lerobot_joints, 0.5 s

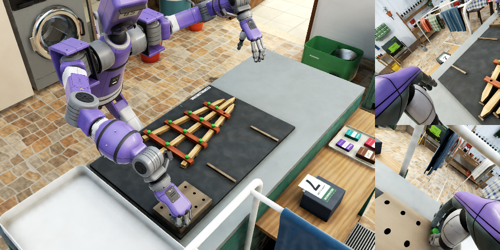R joints 131 34 -117 47 104 -42 12, 743 -313 51, 0 0 -100, 100 2 0, 11, tips 15 33 125, 24 60 125, 6 57 126, -10 40 66. L joints 122 85 -59 106 94 -83 8, 472 387 229, 0 0 -100, -97 25 0, 96, tips 15 12 123, 21 -106 124, 4 -106 125, -13 -107 122. Torso joints 340. Base. Camera 1214 -783 1007, -52 55 -65, 73 68 0
{"right_j1.pos": 131.0, "right_j2.pos": 34.3, "right_j3.pos": -117.2, "right_j4.pos": 46.9, "right_j5.pos": 103.7, "right_j6.pos": -42.3, "right_j7.pos": 11.5, "right_grip.pos": 11, "right_thumb_x.pos": 15.3, "right_thumb_y.pos": 32.7, "right_thumb_z.pos": 124.5, "right_index_x.pos": 23.8, "right_index_y.pos": 59.9, "right_index_z.pos": 124.9, "right_middle_x.pos": 6.0, "right_middle_y.pos": 57.2, "right_middle_z.pos": 125.9, "right_ring_x.pos": -9.8, "right_ring_y.pos": 40.4, "right_ring_z.pos": 65.8, "left_j1.pos": 122.4, "left_j2.pos": 84.7, "left_j3.pos": -59.2, "left_j4.pos": 105.8, "left_j5.pos": 93.6, "left_j6.pos": -82.9, "left_j7.pos": 8.1, "left_grip.pos": 100, "left_thumb_x.pos": 15.1, "left_thumb_y.pos": 12.0, "left_thumb_z.pos": 123.1, "left_index_x.pos": 21.1, "left_index_y.pos": -105.7, "left_index_z.pos": 124.2, "left_middle_x.pos": 4.0, "left_middle_y.pos": -106.2, "left_middle_z.pos": 125.3, "left_ring_x.pos": -12.5, "left_ring_y.pos": -106.9, "left_ring_z.pos": 121.5, "t1.pos": 339.8, "forward.pos": 0.0, "left.pos": 0.0, "turn_left.pos": 0.0}

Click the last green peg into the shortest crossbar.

{"right_j1.pos": 130.9, "right_j2.pos": 34.3, "right_j3.pos": -117.2, "right_j4.pos": 46.8, "right_j5.pos": 103.7, "right_j6.pos": -42.2, "right_j7.pos": 11.5, "right_grip.pos": 7, "right_thumb_x.pos": 15.3, "right_thumb_y.pos": 33.3, "right_thumb_z.pos": 123.5, "right_index_x.pos": 24.0, "right_index_y.pos": 53.9, "right_index_z.pos": 125.0, "right_middle_x.pos": 5.8, "right_middle_y.pos": 56.0, "right_middle_z.pos": 124.6, "right_ring_x.pos": -9.9, "right_ring_y.pos": 40.4, "right_ring_z.pos": 65.9, "left_j1.pos": 122.4, "left_j2.pos": 84.6, "left_j3.pos": -59.2, "left_j4.pos": 105.8, "left_j5.pos": 93.6, "left_j6.pos": -82.9, "left_j7.pos": 8.1, "left_grip.pos": 100, "left_thumb_x.pos": 15.1, "left_thumb_y.pos": 12.0, "left_thumb_z.pos": 123.1, "left_index_x.pos": 21.1, "left_index_y.pos": -105.7, "left_index_z.pos": 124.2, "left_middle_x.pos": 4.0, "left_middle_y.pos": -106.2, "left_middle_z.pos": 125.3, "left_ring_x.pos": -12.5, "left_ring_y.pos": -106.9, "left_ring_z.pos": 121.5, "t1.pos": 339.7, "forward.pos": 0.0, "left.pos": 0.0, "turn_left.pos": 0.0}
